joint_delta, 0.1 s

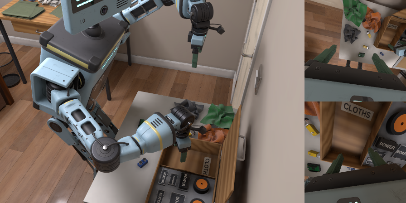R joints 98 40 -78 94 78 -93 22, 531 -215 125, 0 0 -100, 51 -86 0, 76. L joints 147 21 -105 80 -60 94 -125, 522 110 385, 0 0 -100, 0 -100 0, 110. Torso joints 435. Base. Camera 643 -932 1096, -22 69 -69, 96 29 -2

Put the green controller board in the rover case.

R492496495569496494492500
